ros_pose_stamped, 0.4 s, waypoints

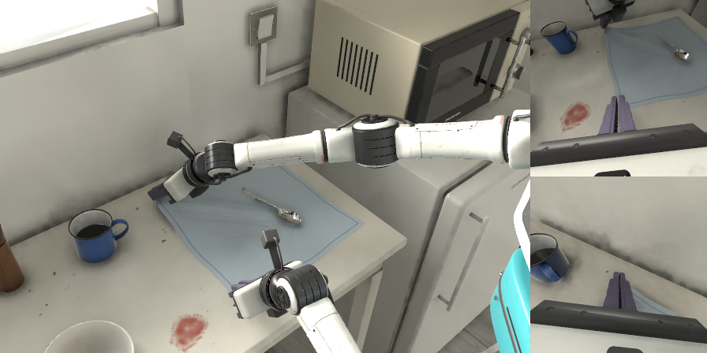R 790 -404 793, 66 -30 -69, -42 -91 0, 1. L 557 -158 790, 43 -53 -74, -77 -63 0, 6. Camera 471 470 1606, 6 -76 -64, -99 -10 3
right_pose: {position: {x: 0.7895, y: -0.4045, z: 0.7929}, orientation: {x: 0.897, y: -0.198, z: 0.386, w: 0.085}}
right_gripper: {position: 0.0014}
left_pose: {position: {x: 0.5571, y: -0.1577, z: 0.7901}, orientation: {x: 0.842, y: -0.399, z: 0.328, w: 0.157}}
left_gripper: {position: 0.0055}

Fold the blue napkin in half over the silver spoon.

right_pose: {position: {x: 0.7896, y: -0.4045, z: 0.7924}, orientation: {x: 0.897, y: -0.198, z: 0.386, w: 0.085}}
right_gripper: {position: 0.0003}
left_pose: {position: {x: 0.5580, y: -0.1608, z: 0.7728}, orientation: {x: 0.842, y: -0.399, z: 0.328, w: 0.157}}
left_gripper: {position: 0.0170}
